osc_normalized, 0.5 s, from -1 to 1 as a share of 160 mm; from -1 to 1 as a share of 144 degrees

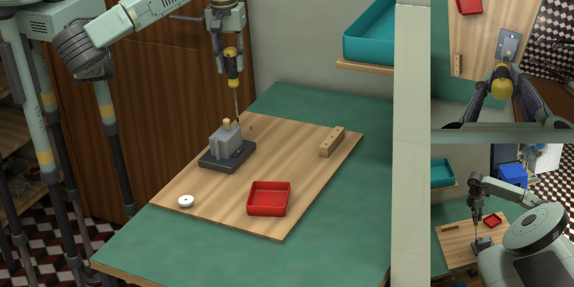R 644 39 267, 0 0 -100, -97 -23 0, 31. Base. Camera 1503 -1283 1008, -49 70 -52, 85 52 -11

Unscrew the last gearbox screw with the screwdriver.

[0.001, 0.001, -0.048, 0.000, 0.000, 0.045, 1.00, 0.000, 0.000, 0.000]
